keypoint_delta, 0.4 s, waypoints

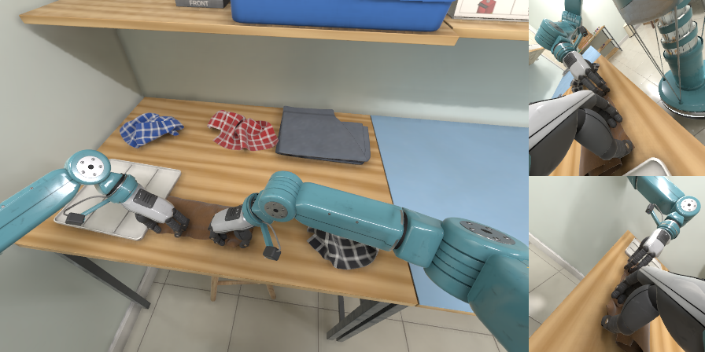R -76 529 255, 0 100 0, -98 -1 22, 35, tips 15 22 125, 21 72 125, 4 73 125. L -240 529 286, 0 100 1, -99 0 13, 36, tips 15 -22 124, 21 -73 125, 4 -72 125. Base. Head 9 49. Camera 1324, 0 75 66, 100 0 0

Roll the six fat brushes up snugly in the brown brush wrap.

R501503500473500506526501494t501518495i500488497m500494498 L501503500529500496471500504t501480495i499512498m500508498 B500500500
